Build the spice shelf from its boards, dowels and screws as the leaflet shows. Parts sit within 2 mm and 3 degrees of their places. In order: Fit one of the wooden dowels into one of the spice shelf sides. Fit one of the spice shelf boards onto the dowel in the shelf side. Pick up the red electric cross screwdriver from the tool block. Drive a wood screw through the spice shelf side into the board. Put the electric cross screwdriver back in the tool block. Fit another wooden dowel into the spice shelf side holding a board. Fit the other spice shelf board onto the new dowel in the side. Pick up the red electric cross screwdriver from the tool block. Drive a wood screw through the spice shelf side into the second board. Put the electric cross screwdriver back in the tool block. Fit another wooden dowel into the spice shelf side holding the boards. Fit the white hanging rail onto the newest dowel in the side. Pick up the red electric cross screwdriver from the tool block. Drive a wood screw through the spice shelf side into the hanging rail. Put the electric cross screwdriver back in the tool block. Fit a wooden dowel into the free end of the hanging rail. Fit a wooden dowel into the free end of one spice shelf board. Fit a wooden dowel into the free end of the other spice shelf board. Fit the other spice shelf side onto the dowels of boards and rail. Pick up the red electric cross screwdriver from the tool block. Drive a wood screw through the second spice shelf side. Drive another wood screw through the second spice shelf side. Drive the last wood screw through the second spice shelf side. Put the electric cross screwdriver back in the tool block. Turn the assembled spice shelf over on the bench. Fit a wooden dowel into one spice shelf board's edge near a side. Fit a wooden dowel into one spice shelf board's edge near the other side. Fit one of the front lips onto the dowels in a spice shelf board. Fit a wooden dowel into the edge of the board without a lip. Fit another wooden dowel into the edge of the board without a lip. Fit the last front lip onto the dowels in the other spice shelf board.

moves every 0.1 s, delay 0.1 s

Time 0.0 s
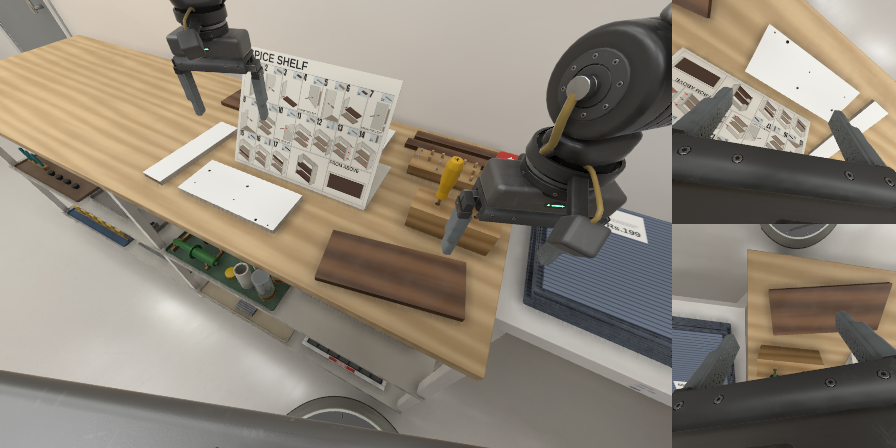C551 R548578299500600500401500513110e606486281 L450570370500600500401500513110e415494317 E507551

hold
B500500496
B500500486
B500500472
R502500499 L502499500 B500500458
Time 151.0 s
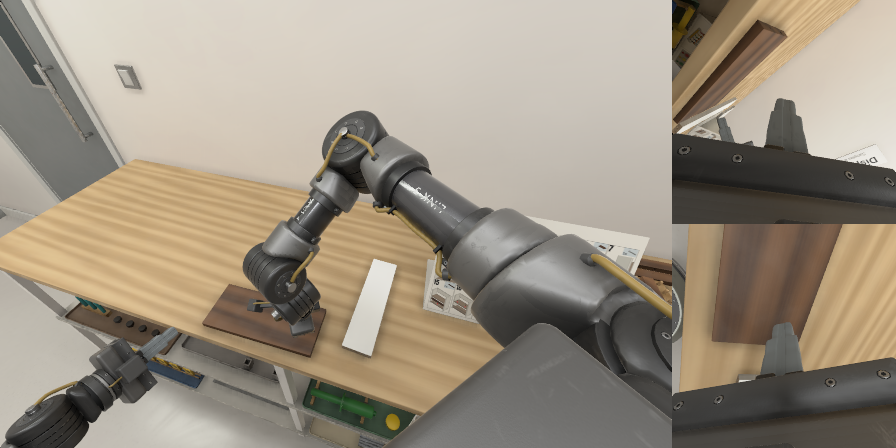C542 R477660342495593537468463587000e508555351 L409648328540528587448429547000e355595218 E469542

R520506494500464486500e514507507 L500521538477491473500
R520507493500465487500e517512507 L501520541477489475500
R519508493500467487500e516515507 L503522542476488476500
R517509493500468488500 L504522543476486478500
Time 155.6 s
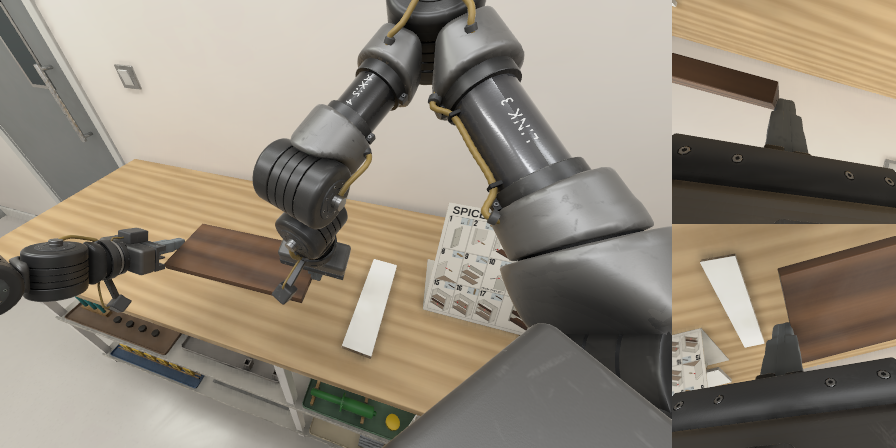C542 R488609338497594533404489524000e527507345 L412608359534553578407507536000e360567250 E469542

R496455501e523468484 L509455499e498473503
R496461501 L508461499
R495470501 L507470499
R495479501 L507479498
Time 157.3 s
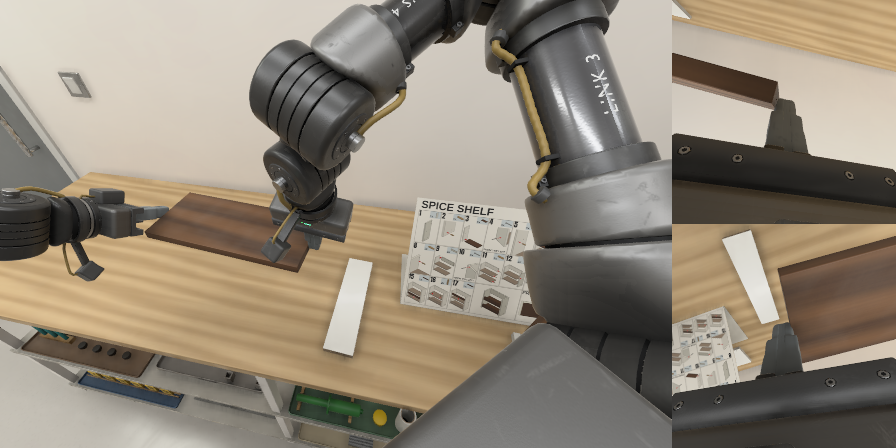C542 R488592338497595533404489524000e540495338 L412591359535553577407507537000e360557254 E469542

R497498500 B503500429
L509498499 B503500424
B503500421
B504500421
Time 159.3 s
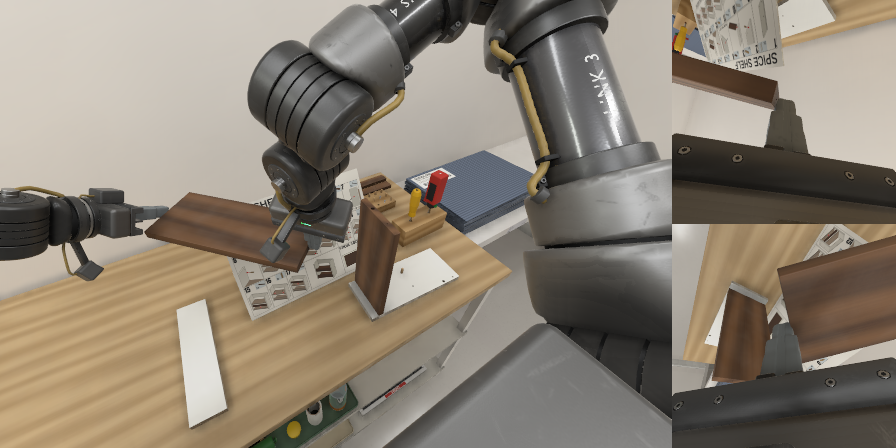C542 R488592338498594533404489525000e536495338 L412590359535553577407507537000e359556250 E469542

R490499493495497504500 L502501488495500500500
R484500486490496505500 L495502477490499501500
R479502480485494506500 L489503467485498502500
R476504476482493507500 L485504459481496503500
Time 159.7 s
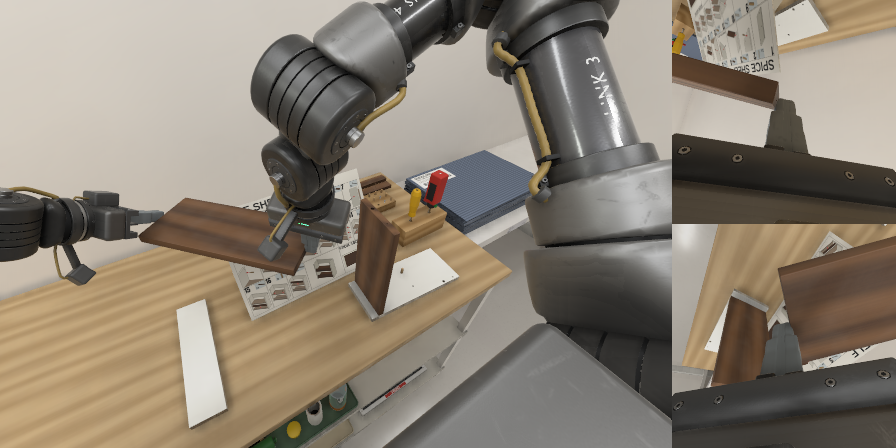C542 R486592335495597526403489523000e538496340 L410592355532559574406508534000e358554249 E469542

R475507474480493507500 L484507456480496503500
R474510473479493507500 L483510454479496502500e498475491
R472512473478492507500 L482514454478495502500
R471515473479493506500 L482517454477495501500
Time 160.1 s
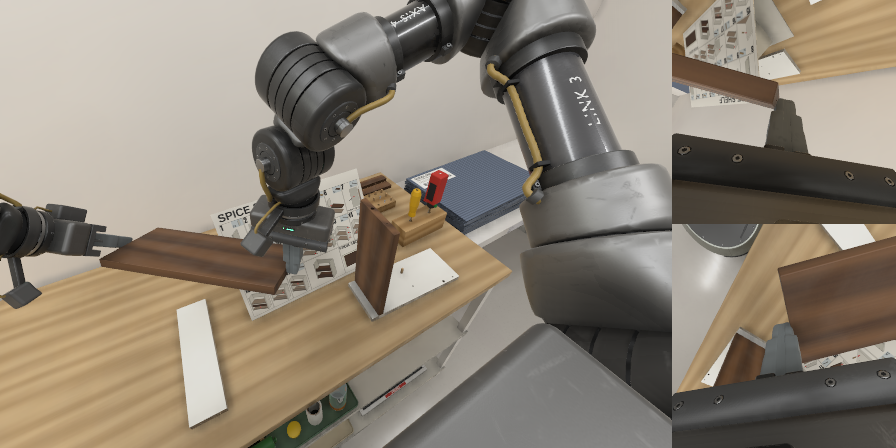C542 R477596323488599494402489517000e540508348 L399595336521580555403511522000e356542243 E469542

R472518473479493506500e490534516 L483519455478495501500e501484494
R472521474479494505500 L484522456479495500500e501482495
R473522475480494505500 L485523457479495500500e502481496
R474523476481494504500 L486524459480495499500e502487498
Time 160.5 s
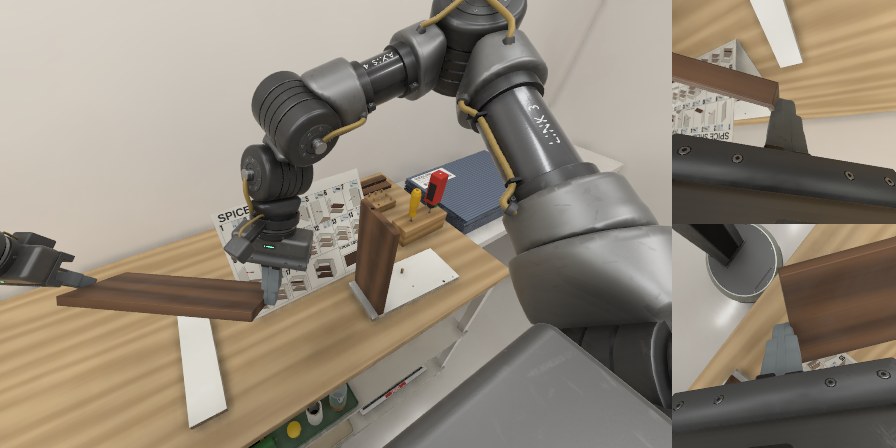C542 R469603314487594468401490511000e537518353 L391603320515593534401512510000e356537241 E469542

R475523478482495504500 L488525462481495498500e503490501
R474526477482495503500 L488528462482495497500e503491501
R473528477482495503500 L487530463482495497500e502496502
R473530477482495502500 L487531462482495497500e502504506
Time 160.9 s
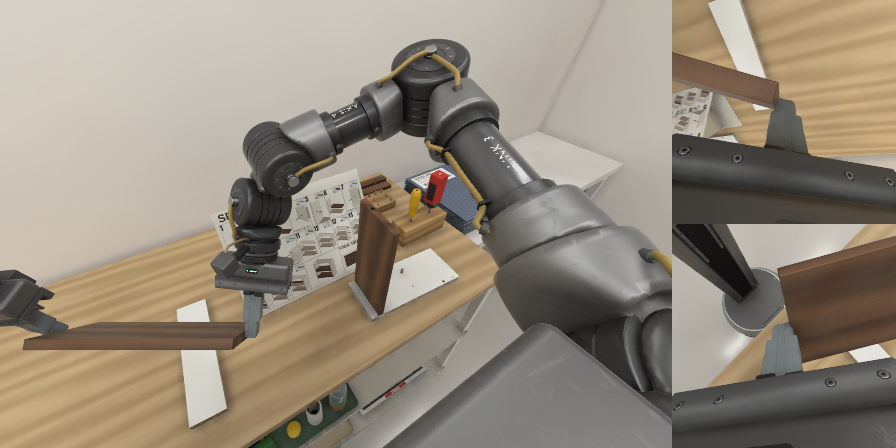C542 R461615303490580441400492505000e526539356 L382615303512599508401513497000e356532240 E469542

R474531478482496502500 L488533463482495497500e503506509
R474533478483496502500 L489534464482495496500e503509510
R475534478484496501500 L490535466483496496500
R475534479484496501500 L491535467484495495500
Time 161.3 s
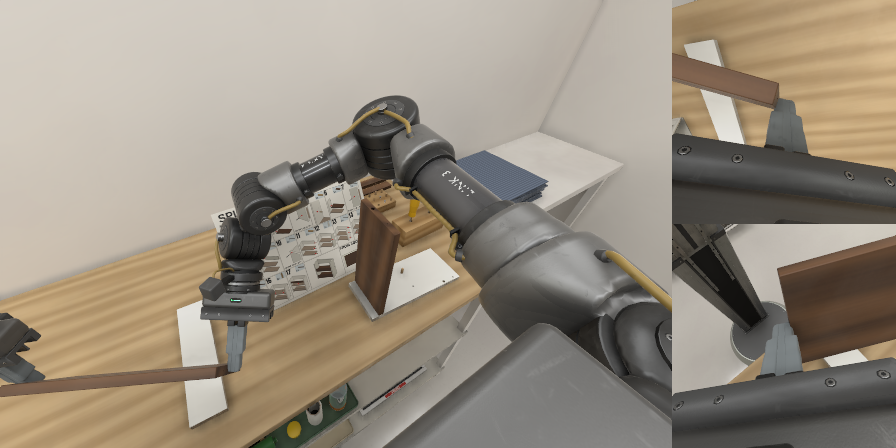C542 R454627296496565424400493500000e517552355 L375627289514598487402512487000e357534242 E469542

R475535479485497501500 L491536468484495495500
R476534480486497501500 L492536470485495495500
R477534481486497500500 L494536471486496495500
R478533482487498500500 L495534473488496495500
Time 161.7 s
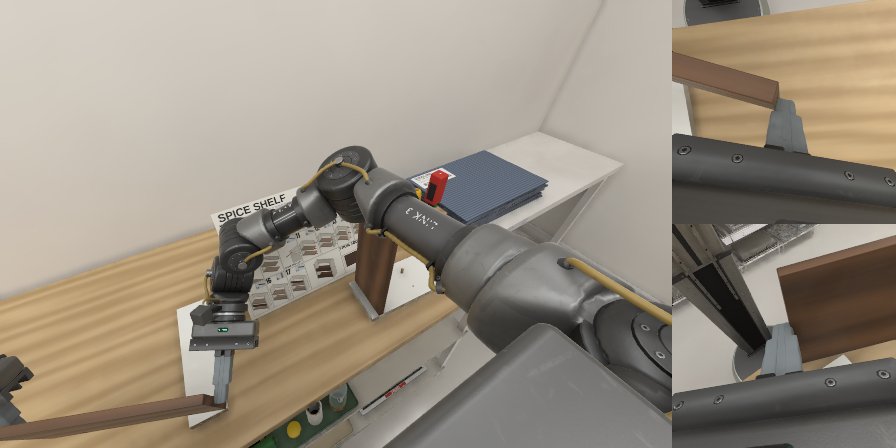C542 R446643287504546411400496493000e499573344 L368643275519592465403511477000e358547248 E469542

R479531482488498500500 L496532476489496495500
R483523486491499501500 L498524482491496496500
R487515489494500501500 L502516488494497496500
R491506494 L506507496
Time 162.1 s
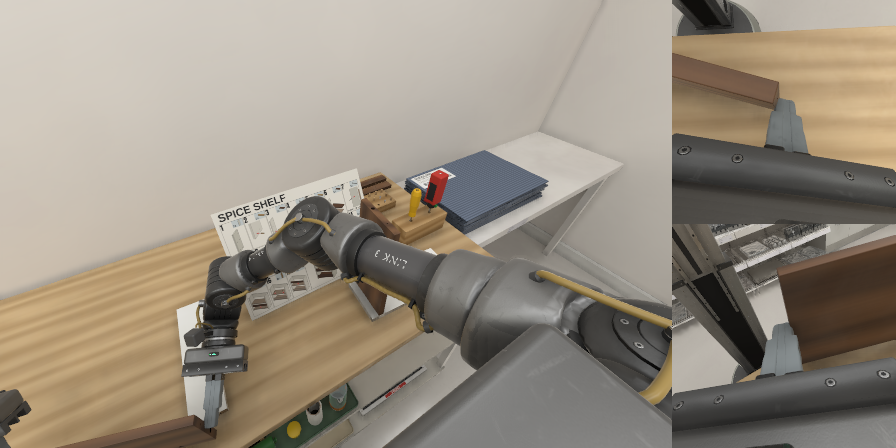C542 R441654282510532406401497489000e490584334 L364654266523586454405510471000e360556251 E469542

L508502500499499497500
hold
hold
hold
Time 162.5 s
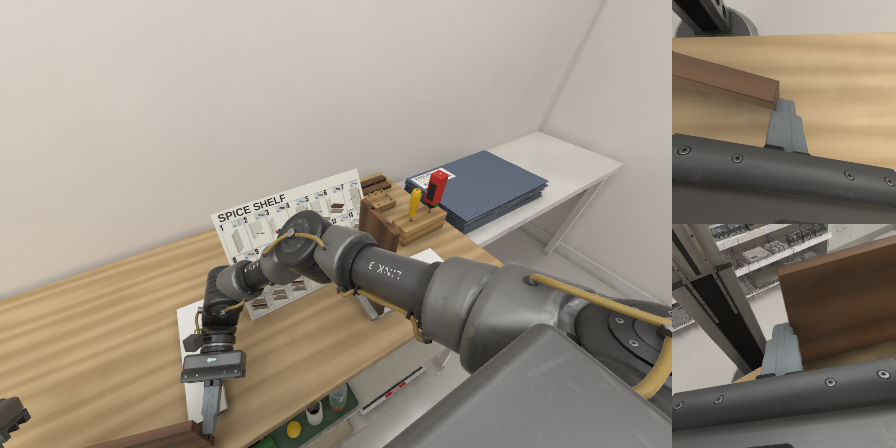C542 R440656281510530405401497489000e488586331 L363656264524584451405510470000e360558252 E469542

R493500498499502502500 L507501503499499497500
R493502498497502502500e501507498 L508503503498499497500
R494504498497502501500 L508505503498499496500
R494505498497502501500 L508506503498500496500
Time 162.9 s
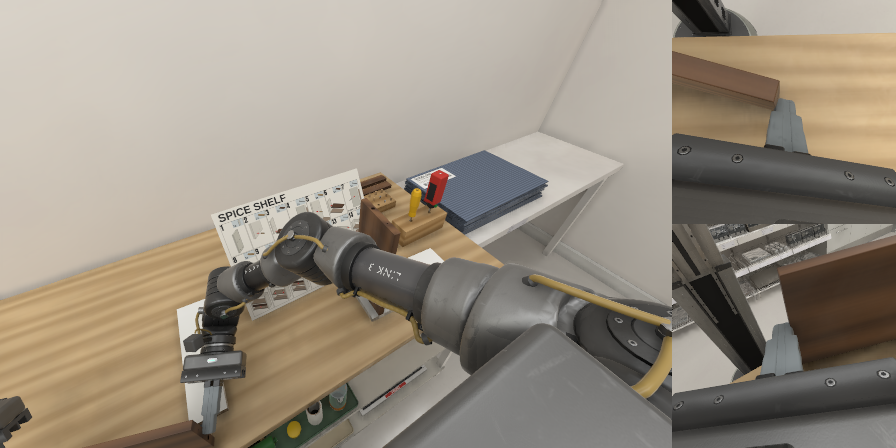C542 R440657281510529405401497489000e489588330 L363657264524583450405509470000e362559254 E469542

R494504497 L508506503
R494502497
R494500497 L508501502
hold
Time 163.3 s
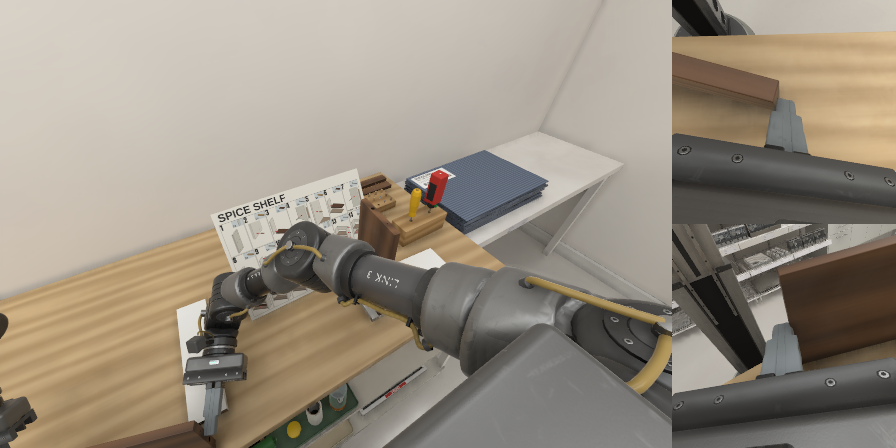C542 R440659281510526404401497489000e488590328 L363659264524582448405509471000e364561256 E469542

hold
R495499498 L507501502
R496499498 L506501502
R498499499 L504501501
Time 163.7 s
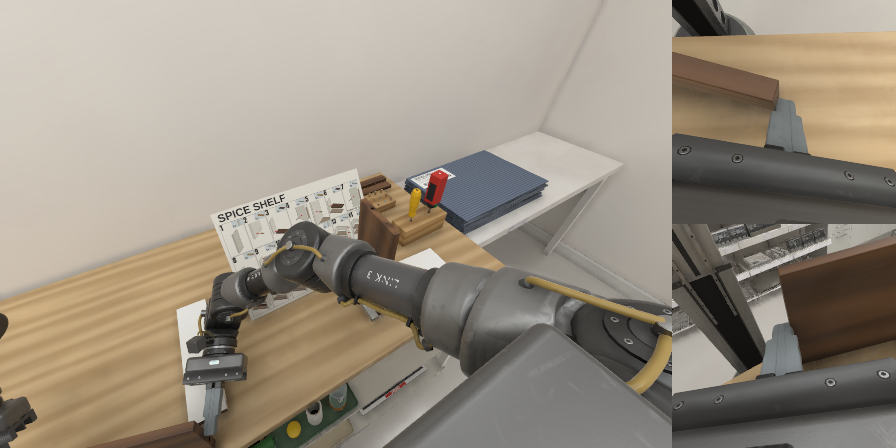C542 R440659281510526404401497489000e488590328 L363659264524582448405510471000e363562256 E469542

R500499499 L501501501
R504499500 L498501500
R507499502 L494501499500499499500
R512500504 L489500497e502498502
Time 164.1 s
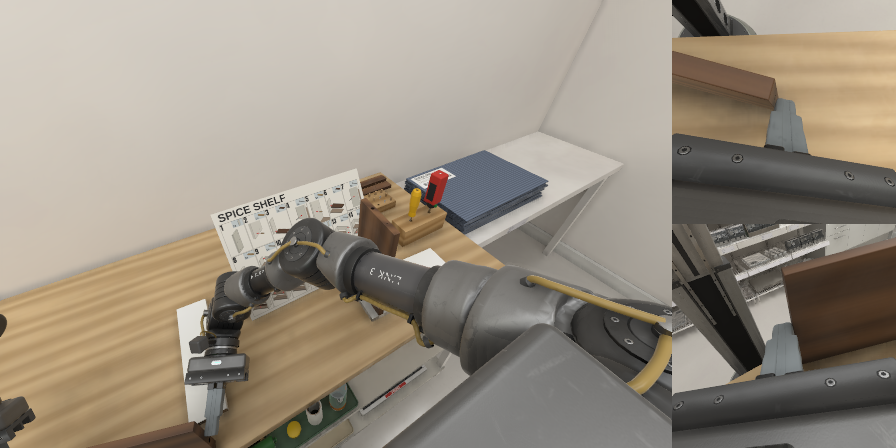C542 R441659281508526404401496490000e490590331 L361659264526581448405512470000e364562257 E469542

R515500504 L486499497
R514499503 L486499497
R510499502 L490499498
R505499501
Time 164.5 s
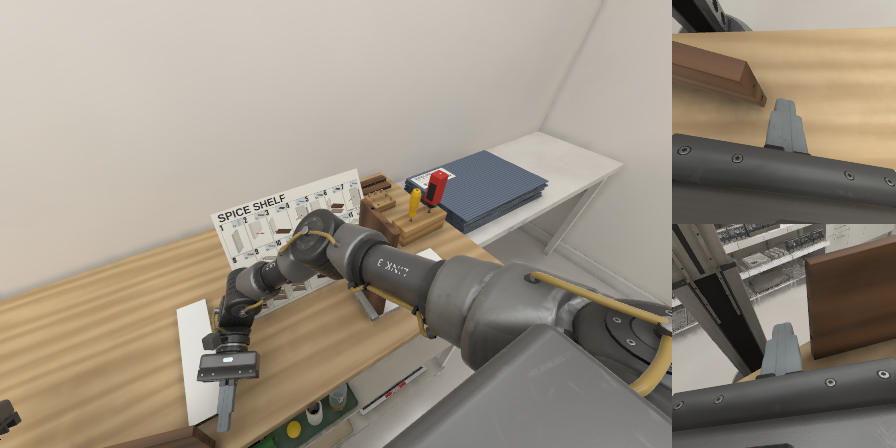C542 R446659282508526404401496491000e494589335 L356659263527581448405512470000e364562258 E469542

R502500500 L498500499
hold
hold
hold
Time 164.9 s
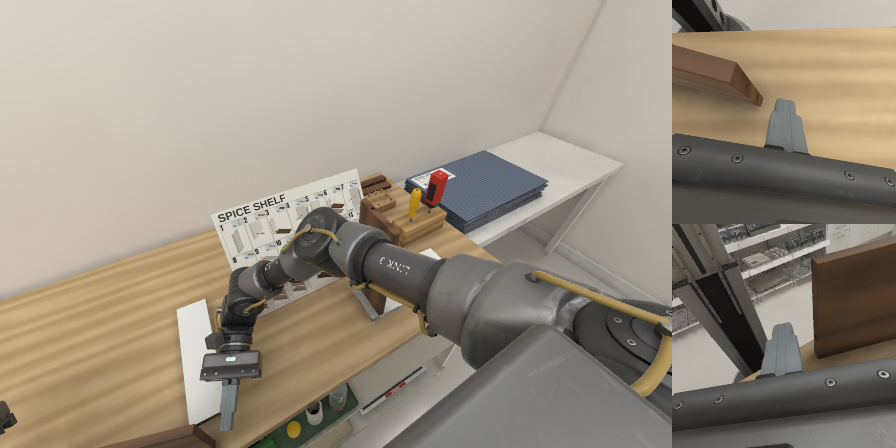C542 R447659283508526404401496491000e495589336 L356659263527581448405512470000e365563258 E469542

hold
hold
E506500
E526500
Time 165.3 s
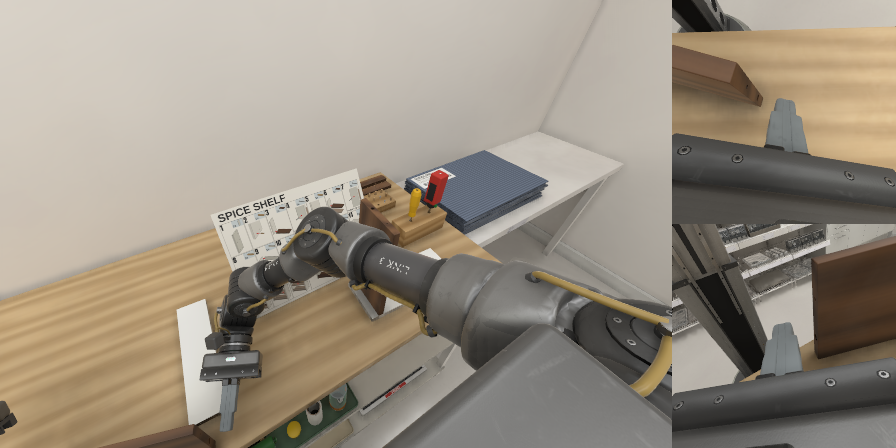C542 R447659283507526404400496491000e496589336 L356659263526581448405512470000e365563258 E469542

E557500
E590500
E615500
E624500
